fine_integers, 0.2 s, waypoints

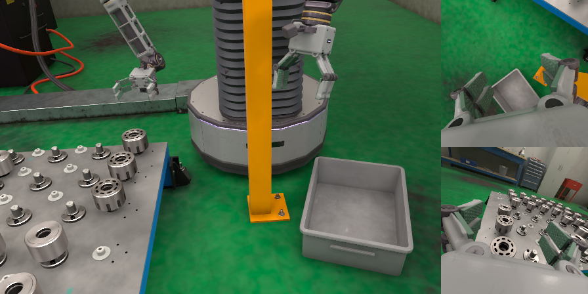R 250 -456 395, 97 -21 -13, -21 -98 0, 112. L 652 37 544, 25 -22 -94, -66 -75 0, 99. Camera 1443 -143 901, -85 -2 -53, 2 100 -7
24966,-45560,39471,22502,-2337,19742,11191,65227,3668,54402,27880,-10535,4878,9899

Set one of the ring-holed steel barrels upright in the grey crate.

25005,-45598,37509,22505,-2348,19731,11194,65203,3663,52346,27886,-10532,4888,9899
